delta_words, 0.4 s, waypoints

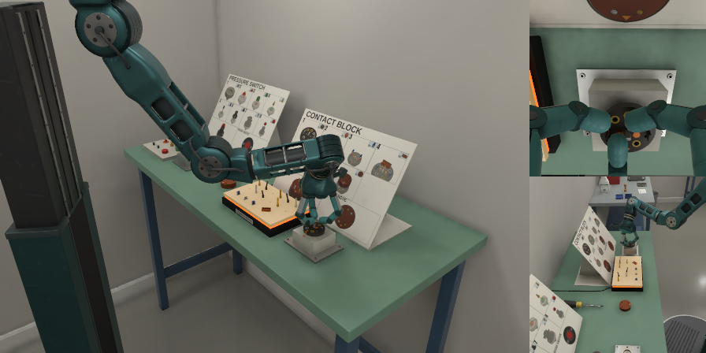R 132 585 939, 0 100 0, 14 0 -99, 15, tips 0 -16 136, 14 8 136, -14 8 136. Base. Camera 650, 0 43 90, 100 1 0

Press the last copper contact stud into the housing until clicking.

R down 14 away 1 tipaway 0 open 1t500500500i500500500m499501501 B500500500
